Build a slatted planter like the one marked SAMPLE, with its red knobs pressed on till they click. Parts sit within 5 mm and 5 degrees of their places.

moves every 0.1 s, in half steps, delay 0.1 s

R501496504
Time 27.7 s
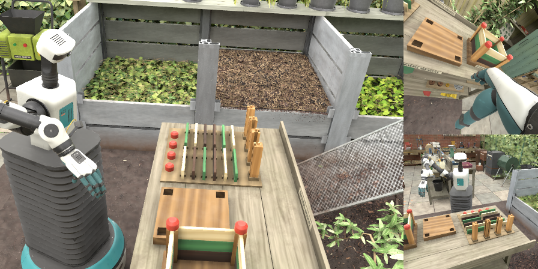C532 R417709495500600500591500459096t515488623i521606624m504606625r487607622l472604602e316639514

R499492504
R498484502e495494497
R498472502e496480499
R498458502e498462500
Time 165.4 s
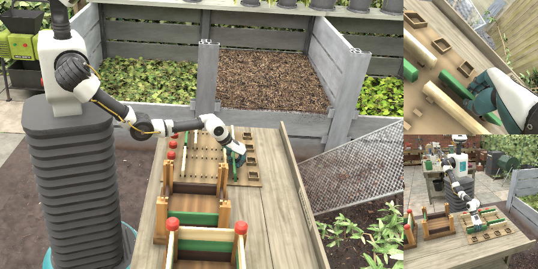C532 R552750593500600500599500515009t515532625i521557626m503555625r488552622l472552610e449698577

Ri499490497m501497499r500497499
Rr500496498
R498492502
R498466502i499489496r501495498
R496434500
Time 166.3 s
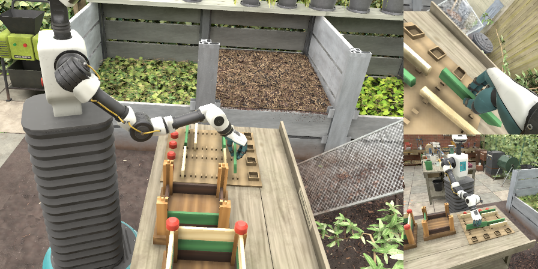C532 R551735591500600500599500515007t516534625i521557626m504555625r487550622l472551610e449699576

R485394442
R483396438
R482400433
R478408427
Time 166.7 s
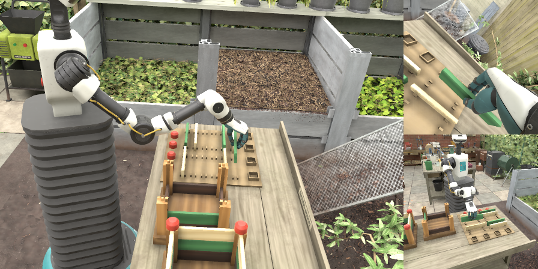C532 R549714580500600500599500515007t516534625i521557626m504555625r487550622l472551610e452697568

R476420415
R473432404
R472450396t499515495r501497498
R470466392
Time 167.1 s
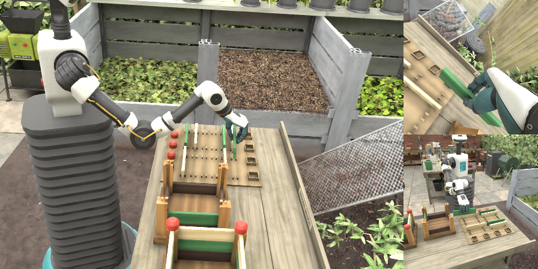C532 R545699563500600500599500515007t516534625i521557626m504555625r487550622l472551610e455694553

R470480390
R469488386
R469494388
R467496383
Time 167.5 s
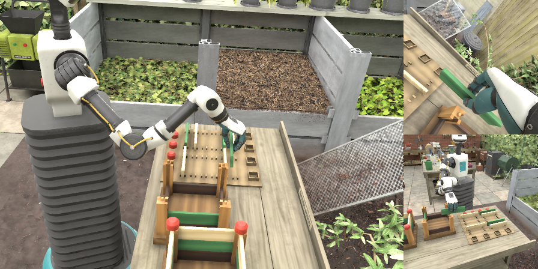C532 R540695542500600500599500515007t516534625i521557626m504555625r488550622l472551610e450690529

R467498385
R470500392
R477518421
R485536454
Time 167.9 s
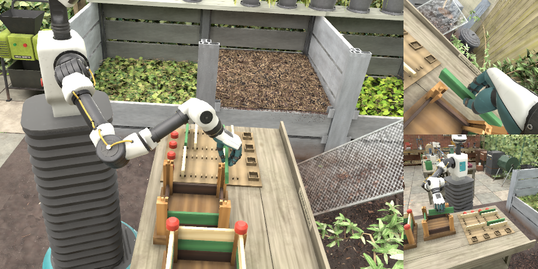C532 R534695519500600500599500515007t516534625i521557626m504555625r488550622l472551610e436676501

R494532483
R498512496
hold
hold
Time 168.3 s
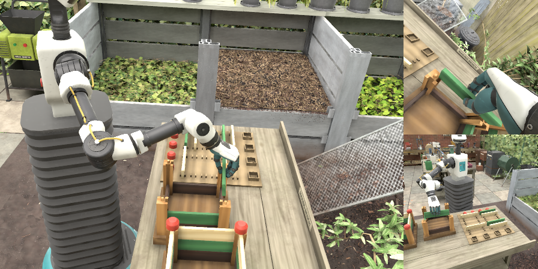C532 R532701513500600501599500515007t516534625i521557626m504555625r488550622l472551610e431671495

R502498500502498504500
R504500500503496510500
R506502503505494513500
R506502505505494513500
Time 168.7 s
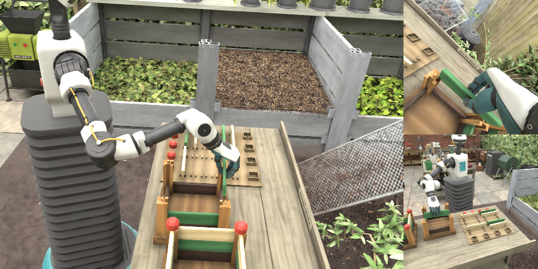C532 R533701512497600502599503516007t516534625i521557626m504555625r488550622l472551610e433673497

R504506504
R500512504
R498514502
R496514502
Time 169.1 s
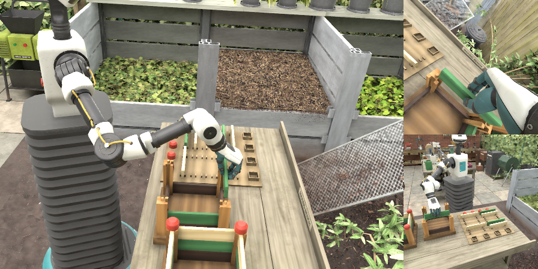C532 R534703513491600504598508519007t516534625i521557626m504555625r488550622l472551610e437676502

R498514502
R498518502
R498518502
R498518502
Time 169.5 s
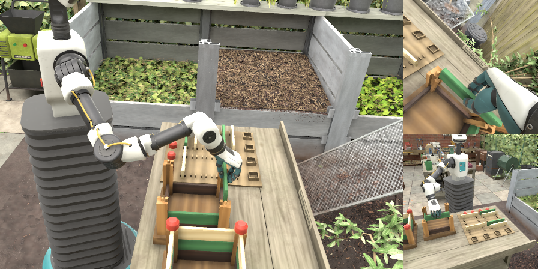C532 R533707513491600503598508519007t516534625i521557626m504555625r488550622l472551610e437678502

hold
hold
hold
R498518504
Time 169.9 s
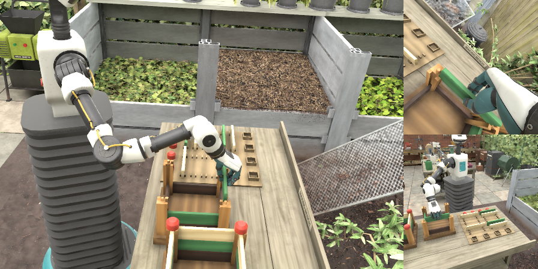C532 R533710513491600503598508519007t516534625i521557626m504555625r488550622l472551610e436679502

R498544504t498515495m500498499
R498570502
R498578502
R498568502
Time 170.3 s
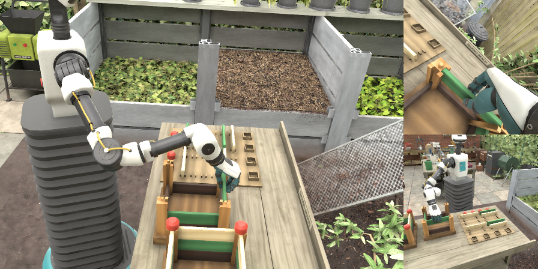C532 R533720513491600504598508519007t515534625i521557626m504555625r488551622l472551610e435682504

R498552504
R498534502
R496524502
R498512502
